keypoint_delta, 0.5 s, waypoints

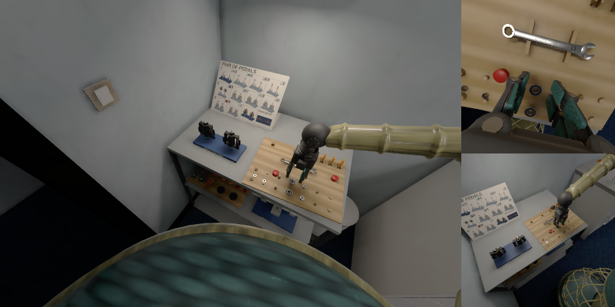R 282 622 409, 1 100 0, 87 -1 -50, 43. Camera 685, 0 76 65, 100 0 0

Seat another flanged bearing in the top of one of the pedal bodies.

R499527501
